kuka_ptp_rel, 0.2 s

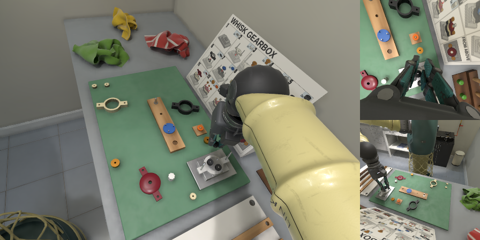R joints 120 52 54 103 103 61 8, 793 -289 950, 21 15 -97, 58 -81 0, 15. Torso joints 587. Base. Camera 498 -362 1361, 49 35 -80, 70 -71 12

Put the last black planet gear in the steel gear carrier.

PTP_REL {A1 -0.07, A2 1.29, A3 -0.89, A4 -0.31, A5 -0.59, A6 -0.14, A7 0.71}
GRIP(9.7)
